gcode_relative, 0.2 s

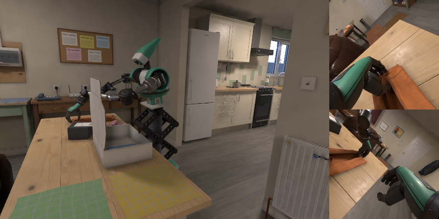R 486 -215 905, 34 13 -93, 88 31 37, 33, tips 15 23 124, 21 71 125, 4 71 125, -13 72 121, -28 73 109. L 654 18 817, -7 1 -100, -100 1 7, 34, tips 15 -22 124, 21 -71 126, 4 -71 125, -13 -71 122, -27 -73 109. Base. Camera 679 1510 1205, -46 -86 -21, -88 46 3

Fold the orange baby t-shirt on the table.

T2 G91 G1 X0.5 Y-0.9 Z-2.6 A0.0 B0.0 C0.0 S34.3
